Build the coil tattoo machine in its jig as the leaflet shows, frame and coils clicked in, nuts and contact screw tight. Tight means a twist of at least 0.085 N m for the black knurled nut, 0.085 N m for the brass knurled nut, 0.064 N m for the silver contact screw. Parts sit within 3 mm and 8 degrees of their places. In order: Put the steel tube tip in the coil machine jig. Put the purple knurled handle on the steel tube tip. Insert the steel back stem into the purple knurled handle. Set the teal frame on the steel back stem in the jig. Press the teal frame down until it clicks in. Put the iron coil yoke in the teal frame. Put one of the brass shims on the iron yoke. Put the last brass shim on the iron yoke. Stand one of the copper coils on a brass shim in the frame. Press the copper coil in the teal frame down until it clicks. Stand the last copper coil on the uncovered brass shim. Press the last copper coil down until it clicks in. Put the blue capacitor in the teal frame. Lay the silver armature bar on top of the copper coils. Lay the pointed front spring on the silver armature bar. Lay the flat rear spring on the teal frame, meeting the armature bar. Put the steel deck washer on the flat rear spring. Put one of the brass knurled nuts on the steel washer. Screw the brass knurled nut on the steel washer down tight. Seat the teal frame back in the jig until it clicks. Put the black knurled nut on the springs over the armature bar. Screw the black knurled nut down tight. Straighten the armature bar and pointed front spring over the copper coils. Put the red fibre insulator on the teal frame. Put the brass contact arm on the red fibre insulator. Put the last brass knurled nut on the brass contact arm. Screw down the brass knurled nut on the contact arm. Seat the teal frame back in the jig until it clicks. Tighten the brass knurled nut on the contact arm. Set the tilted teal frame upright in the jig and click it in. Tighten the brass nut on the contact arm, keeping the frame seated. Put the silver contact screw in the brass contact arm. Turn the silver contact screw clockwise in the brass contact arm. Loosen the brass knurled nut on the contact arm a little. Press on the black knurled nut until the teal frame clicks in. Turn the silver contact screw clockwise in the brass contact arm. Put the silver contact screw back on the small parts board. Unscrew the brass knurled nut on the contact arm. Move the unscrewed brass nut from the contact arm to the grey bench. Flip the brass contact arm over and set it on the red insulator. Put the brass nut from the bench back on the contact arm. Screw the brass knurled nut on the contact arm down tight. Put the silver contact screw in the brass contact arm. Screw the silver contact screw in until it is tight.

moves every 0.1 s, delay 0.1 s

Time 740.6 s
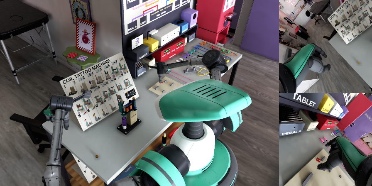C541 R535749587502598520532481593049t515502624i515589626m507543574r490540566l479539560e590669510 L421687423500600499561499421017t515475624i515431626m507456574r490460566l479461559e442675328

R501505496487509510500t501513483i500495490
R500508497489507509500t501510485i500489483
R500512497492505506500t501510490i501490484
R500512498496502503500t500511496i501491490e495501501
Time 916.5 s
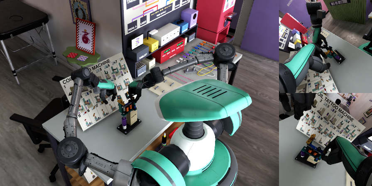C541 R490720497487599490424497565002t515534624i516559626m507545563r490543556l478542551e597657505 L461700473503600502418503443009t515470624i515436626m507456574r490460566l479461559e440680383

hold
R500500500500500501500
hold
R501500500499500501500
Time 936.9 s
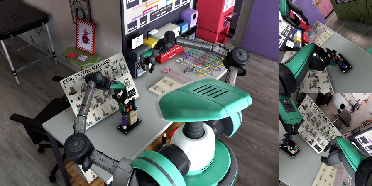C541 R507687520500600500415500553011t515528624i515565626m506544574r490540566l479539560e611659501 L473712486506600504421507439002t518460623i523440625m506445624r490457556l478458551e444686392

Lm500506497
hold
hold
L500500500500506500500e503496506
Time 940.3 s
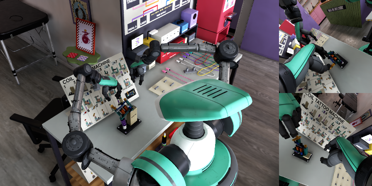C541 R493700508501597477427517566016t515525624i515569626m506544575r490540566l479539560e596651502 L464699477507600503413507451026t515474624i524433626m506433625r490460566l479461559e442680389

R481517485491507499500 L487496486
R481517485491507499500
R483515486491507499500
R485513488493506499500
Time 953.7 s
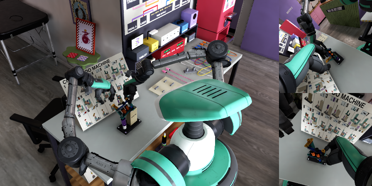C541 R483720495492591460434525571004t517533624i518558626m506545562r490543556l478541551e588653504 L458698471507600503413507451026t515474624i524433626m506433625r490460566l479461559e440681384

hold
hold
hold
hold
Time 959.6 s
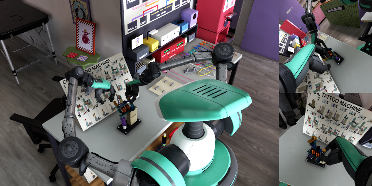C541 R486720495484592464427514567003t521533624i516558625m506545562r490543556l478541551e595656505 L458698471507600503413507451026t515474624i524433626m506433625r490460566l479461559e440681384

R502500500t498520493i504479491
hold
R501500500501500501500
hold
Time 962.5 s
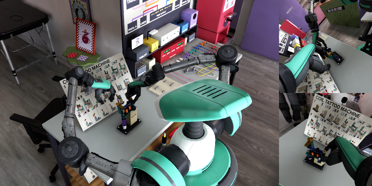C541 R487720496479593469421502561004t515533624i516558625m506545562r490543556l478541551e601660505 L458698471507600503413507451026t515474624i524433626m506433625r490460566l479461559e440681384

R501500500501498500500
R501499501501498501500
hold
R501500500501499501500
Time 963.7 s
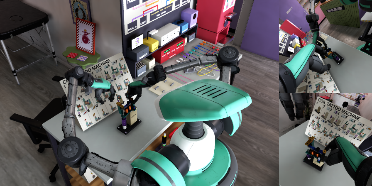C541 R488721496477593471418497557004t516533624i516558625m506545562r490543556l478541551e603662505 L458698471507600503413508451026t515474624i524433626m506433625r490460566l479461559e440681384

R501500501501499500500
R501500500501499501500
hold
R501499500
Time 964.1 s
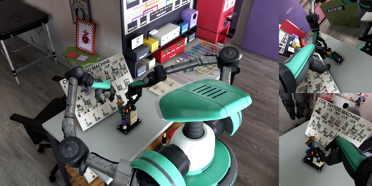C541 R488721496477593472417496556004t517533624i516558625m506545562r490543556l478541551e603662505 L458698471507600503413507451026t515474624i524433626m506433625r490460566l479461559e440681384

Rt500520493
hold
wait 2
R501500500
R502500501500500501500
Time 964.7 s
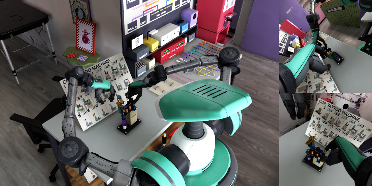C541 R488721496476593472417496556004t517533624i516558625m506545562r490543556l478541551e604662505 L458698471507600503413507451026t515474624i524433626m506433625r490460566l479461559e440681384

hold
R502500501499500501500
hold
R502500501
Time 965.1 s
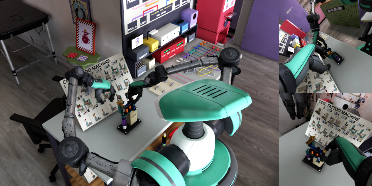C541 R488721496475593471417495556004t517533624i516558625m506545562r490543556l478541551e605663505 L458698471507600503413507451026t515474624i524433626m506433625r490460566l479461559e440681384

R502500501500501501500
R502500502499501501500
hold
R501500501499500501500
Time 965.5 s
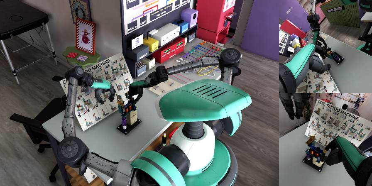C541 R489721497474592470418495557004t517532624i516558625m506545562r490543556l478541551e606664505 L458698471507600503413507451026t515474624i524433626m506433625r490460566l479461559e440681384

R501500501
R502500501
R502500501500500501500t499521493
R501500500499501501500
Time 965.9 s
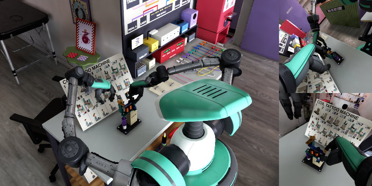C541 R489721497473591470418495557004t516533624i516558625m506545562r490543556l478541551e606665505 L458698471507600503413507451026t515474624i524433626m506433625r490460566l479461559e440681384

R501499500
R501499500
hold
hold
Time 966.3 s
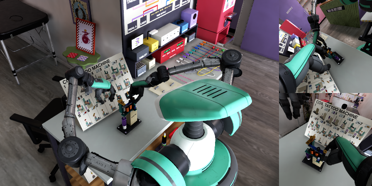C541 R489722497472591469419495558004t516533624i516558625m506545562r490543556l478541551e607666505 L458698471507600503413507451026t515474624i524433626m506433625r490460566l479461559e440681384

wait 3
R500498498
hold
hold
Rt500518494i503481493
Rt500508498i501492498
Rt500499500i500501500
R500498499
Rt500498500i500501499
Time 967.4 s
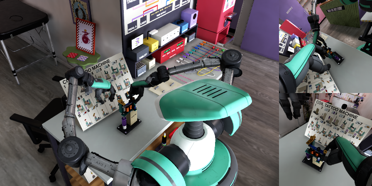C541 R489721497472591469419494558005t515532624i516559626m506545562r490543556l478541551e607665505 L458698471507600503413507451026t515474624i524433626m506433625r490460566l479461559e440681384

Rt501498500i500501500
R501500500t501496500i500503500
Rt500497500i499503500
Rt500499500i500503500m500500502r500499502l500499501
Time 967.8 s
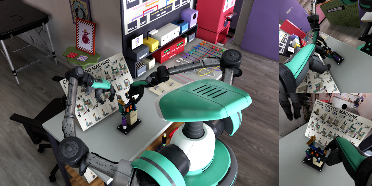C541 R489721497472591469419494558009t515529624i516562626m506545562r490543556l478541551e607665505 L458698471507600503413507451026t515474624i524433626m506433625r490460566l479461559e440681384

Rm500499505r500498503l500499503
Rt500501500i500501500m500497506r500497505
Rm500500505r500499506l501499505
Rm500500503r500499505
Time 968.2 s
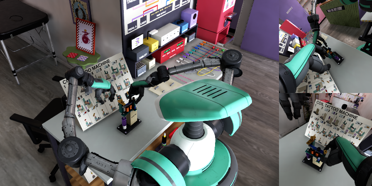C541 R490721497472591469419494558011t515528624i516565626m507544567r490541559l478540553e607665505 L458698471507600503413507451026t515474624i524433626m506433625r490460566l479461559e440681384

Rm500500502r500500504l500500503
Rm500500502l500500502
Rm500500502r500500502l500500502
Rm500500502
Rm500500502
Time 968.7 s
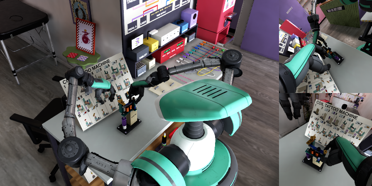C541 R490721497472591469419494558011t515528625i515565626m507543571r490540566l478540559e607665505 L458698471507600503413507451026t515474624i524433626m506433625r490460566l479461559e440681384

R500500500m500500502l501499501
R500501500m500500502
hold
R500500500
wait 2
R500499500499501500500
R501499500
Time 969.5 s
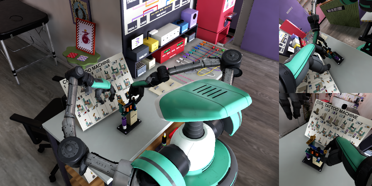C541 R490721497472591469419494558011t515528624i515565626m507543574r490540566l479539560e607666505 L458698471507600503413507451026t515474624i524433626m506433625r490460566l479461559e440681384

R501500501499502501500
R501500501499502501500
R501500500499503500500
hold
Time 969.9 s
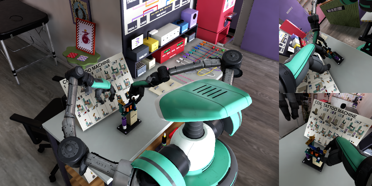C541 R490721497470590468420495560011t515528624i515565626m507543574r490540566l479539560e608666505 L458698471507600503413507451026t515474624i524433626m506433625r490460566l479461559e440681384

R501500500499502500500
R501500500498502500500
R501500501498502500500
R501499500499502500500
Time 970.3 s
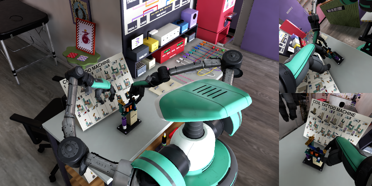C541 R490721497470590468422496563011t515528624i515565626m507543574r490540566l479539560e608666505 L458698471507600503413507451026t515474624i524433626m506433625r490460566l479461559e440681384

hold
R500500500
R500500500
R500500500
hold
Rt500505500i501493500
hold
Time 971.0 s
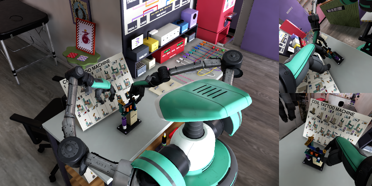C541 R490721498469589468423496564011t515528624i515565626m507543574r490540566l479539560e608666505 L458698471507600503413507451026t515474624i524433626m506433625r490460566l479461559e440681384

Rt500505500i501493500
Rt500501500i500497499
Rt500505499i501493498r500500499l500500499
Rt500509497i501489496m500500497r500500497l500500497
Rl501500497
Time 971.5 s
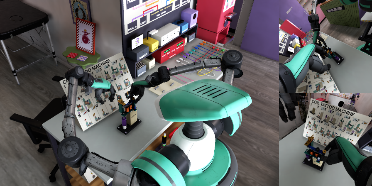C541 R490721498469589468423496564005t515532625i516560626m507543574r490540566l479539560e608666505 L458698471507600503413507451026t515474624i524433626m506433625r490460566l479461559e440681384

Rt501510497i502489497m500500497r500500497
Rm500500497r500500497l501501497
Rm500500497r500500497
Rm500500497r500500497l500500498
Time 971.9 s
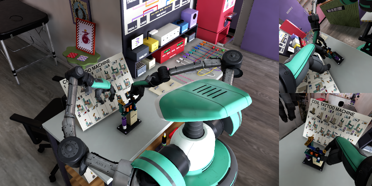C541 R490721498469589468423496564003t516533624i516559626m507543569r490540562l479539555e608666505 L458698471507600503413507451026t515474624i524433626m506433625r490460566l479461559e440681384

Rm500500497r500500497l500500498
hold
Rm500500497r500501497l500501498
hold
Rt500512497i501487496m500501498l500501499
Rt502518494i503480492r499502500
Rt502522492i504477490r499502500l500501499
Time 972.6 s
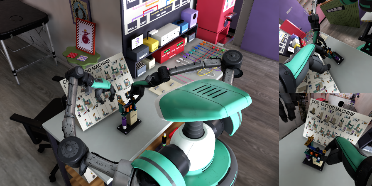C541 R490721498469589468423496564003t515533624i516559626m507544564r490542557l479541552e608666505 L458698471507600503413507451026t515474624i524433626m506433625r490460566l479461559e440681384

Rt502522492i504476490m500501499r499502499
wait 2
Lt500501500i500498500m500501499
Lt500509502i499488502m499508494
Lt500522502i497475502m499519478
Lt500532500i493468499m500520463
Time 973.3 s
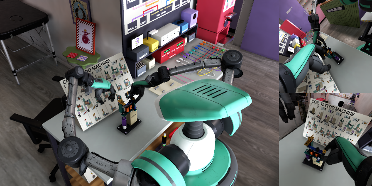C541 R490721498469589468423496564003t516533624i517558626m507545563r490543556l478541551e608666505 L458698471507600503413507451037t515483626i523420628m506443617r490460566l479461559e440681384

Lt500529497i493474496m500512461
Lm501505476
Lm501502490
Lm500501494
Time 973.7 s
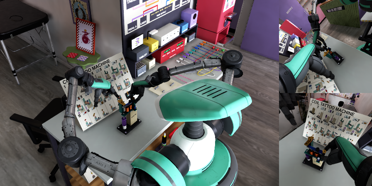C541 R490721498469589468423496564003t516533624i517558626m507545563r490543556l478541551e608666505 L458698471507600503413507451071t515511623i516395624m506456579r490460566l479461559e440681384

Lm500500496
L501500500500499500500t500490501i499505501
L502500501500497500500t500485501i499511501
L503500502500495501500t500485501i499512501
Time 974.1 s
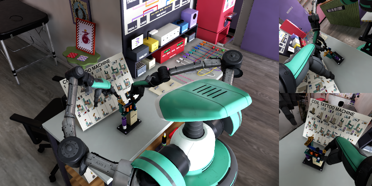C541 R490721498469589468423496564003t516533624i517558626m507545563r490543556l478541551e608666505 L458698471507600503414507450059t515503624i515401626m506456575r490460566l479461559e440681384

L503500502500495501500t500488500i500509499
L503499503500495500500t500487500i500510499
L503499503500495500500t500486500i500511500
L503500502500495500500t500488500i500513500
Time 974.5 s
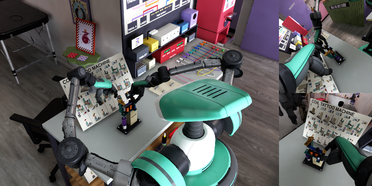C541 R490721498469589468423496564003t516533624i517558626m507545563r490543556l478541551e608666505 L459698472506600503417507444039t515489624i515414625m506456575r490460566l479461559e440681383

L503500502500495500500t500490500i500513500
L504500502500495500500t500492500i500512500
Rt503522492 L504499503500495500500t500492500i500512500
L503499503500495500500t501500500i500503500
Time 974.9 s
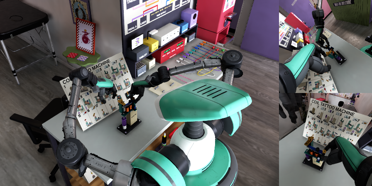C541 R490721498469589468423496564003t516533624i517558626m507545563r490543556l478541551e608666505 L461698474506600503422506438017t515475625i515431625m506456574r490460566l479461559e440681382

L503500502500495500500t501490497i502511497m500500498r500500498l500499499
L503500502500495500500t500497500i500503500m500500499r500499500l500500501e499495496
L503500502500495500500m500500501r500500501e499495496
L503499503500495500500t500501501i500499501m500500501r500500501l501500501e500497498
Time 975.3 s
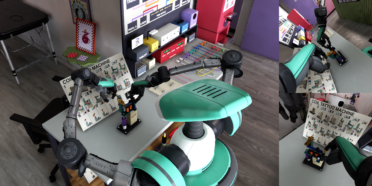C541 R490721498469589468423496564003t516533624i517558626m507545563r490543556l478541551e608666505 L462698475506600503426506433009t515470624i516437625m506456573r490460565l478461559e439680382

Re500502501 L503500502500495501500t501487496i502513496m500500498r500500498l501499498
L504499503500495501500t500497499i500503499m500500499r500500499l500500499
L504501502500495500500t501491498i501508498m500500498r500500498l500500498
R500499499500500500500 L504500502500495500500t499507502i498492502m500500502r500500501l500500501
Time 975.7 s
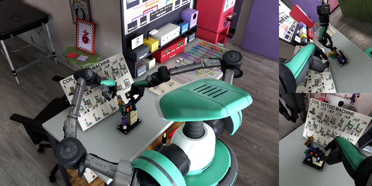C541 R490721498469589468423496564003t516533624i517558626m507545563r490543556l478541551e608667505 L463698476504600503431505428000t516465622i516442623m506457573r490460565l479461559e439679381

L503500502500495500500
L503499503500495500500
L503499503500495500500
L503499503500495500500
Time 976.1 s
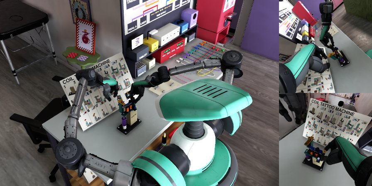C541 R490721498469589468423497564003t516533624i517558626m507545563r490543556l478541551e608667505 L464699477504600503436505424009t515470624i515436625m506456575r490460566l479461559e439678381

L503500502500495500500
L503500502500495500500
L503500502500495501500
L504499502500495501500
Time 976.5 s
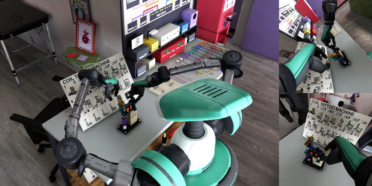C541 R490721498469589468423497564003t516533624i517558626m507545563r490543556l478541551e608667505 L465699479504600503442505419009t515471624i515436625m506456575r490460566l479461559e439678380

L504499503500495500500
L503500503500495500500
L503500502500495500500
L503500502501495500500
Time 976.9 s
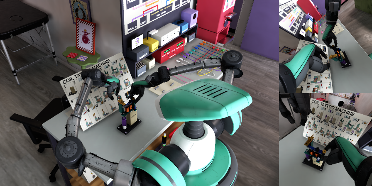C541 R490721498469589468423497564003t516533624i517558626m507545563r490543556l478541551e608667505 L467699480503600503447504415009t515471624i515436625m506456575r490460566l479461559e439677381

L503499502501495500500
L503500503500495500500
L504500502500495500500
L504500502500495500500
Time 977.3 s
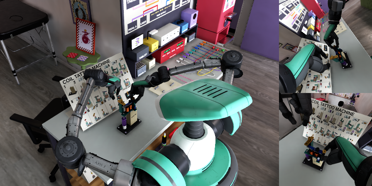C541 R490721498469589468423497564003t516533624i517558626m507545563r490543556l478541551e608667505 L468699481503600504453505412009t515471624i515436625m506456575r490460566l479461559e440676380

L503499502500495501500
L503499503500495501500
L503500503500495500500
L503500502500495500500
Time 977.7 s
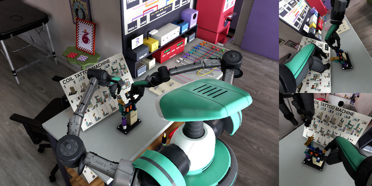C541 R490721498469589468423497564003t516533624i517558626m507545563r490543556l478541551e608667505 L469699482502600504460504409009t515471624i515436625m506456575r490460566l479461559e440675381

L503500502500495500500
L504499502500495500500
L503500503500495500500
L503500502500495500500
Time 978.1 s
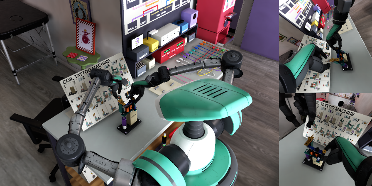C541 R490721498469589468423497564003t516533624i517558626m507545563r490543556l478541551e608667505 L470699484502600504466504406009t515471624i515436625m506456575r490460566l479461559e440674381

L503500502500495500500e502492502
L503499502500495500500
L503499501500495501500
L502500501500495501500
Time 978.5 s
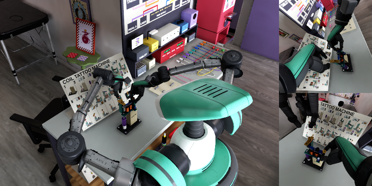C541 R490721498469589468423497564003t516533624i517558626m507545563r490543556l478541551e608667505 L471699485501600504474504404009t515471624i515436625m506456575r490460566l479461559e441671382

L501500501500495500500
L501500501500495500500
L502500500500495500500
L503501501500496500500
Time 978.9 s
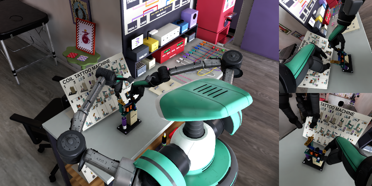C541 R490721498469589468423497564003t516533624i517558626m507545563r490543556l478541551e608667505 L472699485501600504480504402009t515471624i515436625m506456575r490460566l479461559e441671382

L504503503500497500500
L504507504500498500500
L503511503
L502513501
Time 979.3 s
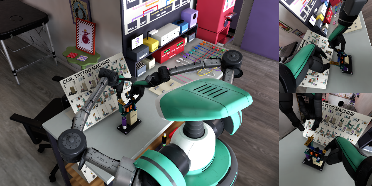C541 R490721498469589468423497564003t516533624i517558626m507545563r490543556l478541551e608667505 L473701487501600503484504401009t515471624i515436625m506456575r490460566l479461559e442670383

L500513499
Rt504523492 L500510499
L500506499
hold
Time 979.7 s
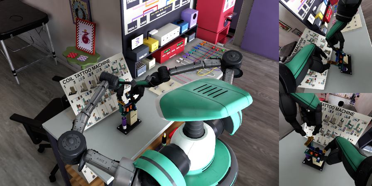C541 R490721498469589468423497564003t516533625i517558626m507545563r490543556l478541551e608667505 L473706487501600503484504401009t515471624i515436625m506456575r490460566l479461559e441673383

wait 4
L499498499
hold
hold
hold
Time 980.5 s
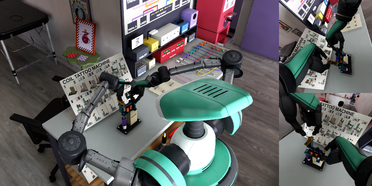C541 R490721498469589468423497564003t517534625i517558626m507545563r490543556l478541551e608667505 L473706487501600504484504401009t515471624i515436625m506456575r490460566l479461559e441673383

L500500499
L500502499
L500505499
L500506500500499500500
L500506500
